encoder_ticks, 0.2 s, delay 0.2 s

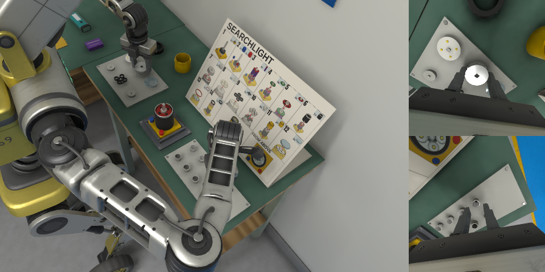R joints 94 70 -105 118 -94 79 -115, 373 -293 48, 0 0 -100, -28 -96 0, 30. L joints 97 56 -112 122 -96 74 -78, 361 216 31, 0 0 -100, 59 -80 0, 47. Torso joints 355. Base. Camera 89 -610 860, 32 46 -83, 87 -49 6
3116,2839,852,3395,974,2947,742,30,3146,2689,771,3437,955,2889,1164,47,355,0,0,2048

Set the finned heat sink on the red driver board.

3116,2840,852,3395,973,2947,742,30,3154,2691,777,3439,964,2898,1162,42,355,0,0,2048
